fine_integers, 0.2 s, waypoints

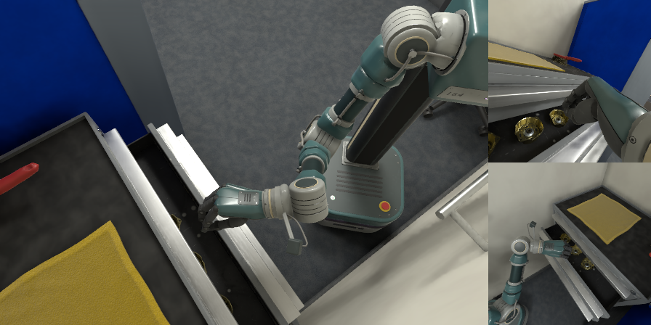R 481 -518 253, 34 -57 -75, -11 -81 57, 0, tips 14 41 123, 22 51 125, 4 52 125, -13 51 122, -28 53 109. Camera 631 -414 962, -40 -7 -91, -17 98 0
48126,-51797,25301,24779,-26,4756,0,1356,4129,12338,2210,5054,12542,450,5151,12456,-1255,5087,12206,-2792,5325,10939

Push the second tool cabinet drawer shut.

44096,-47712,25025,24881,-2,4630,0,1445,4377,12299,2192,4952,12507,365,5083,12410,-1255,5120,12204,-2785,5338,10939
